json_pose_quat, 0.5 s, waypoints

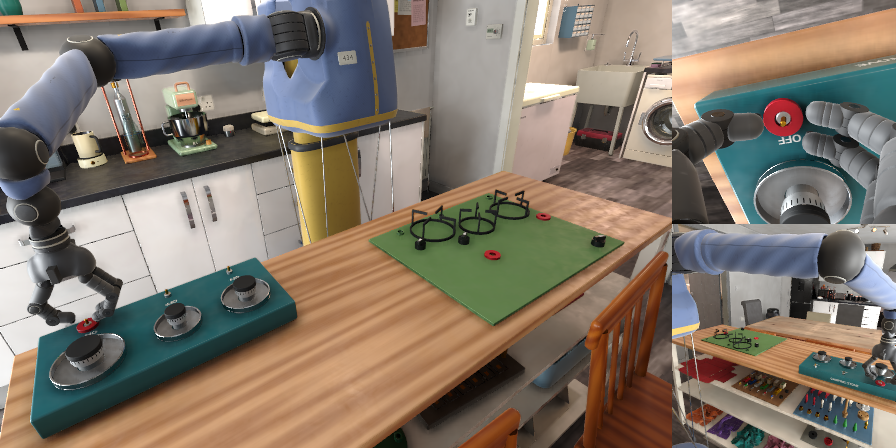R 464 -983 75, 0 -3 -100, 26 96 -3, 35, tips 0 -29 159, 15 28 160, -15 28 160. Base. Camera 1282 -838 584, -76 46 -47, 55 83 -7
{"arm": {"position": [0.464, -0.983, 0.075], "rotation": [0.002, 0.133, 0.991, -0.013], "gripper": 0.035, "thumb": [0.000, -0.029, 0.159], "index": [0.015, 0.028, 0.160], "middle": [-0.015, 0.028, 0.160]}, "base": [0.000, 0.000, 0.000]}

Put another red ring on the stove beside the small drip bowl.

{"arm": {"position": [0.469, -0.969, 0.105], "rotation": [0.001, 0.133, 0.991, -0.009], "gripper": 0.047, "thumb": [0.000, -0.035, 0.159], "index": [0.015, 0.034, 0.160], "middle": [-0.015, 0.034, 0.160]}}
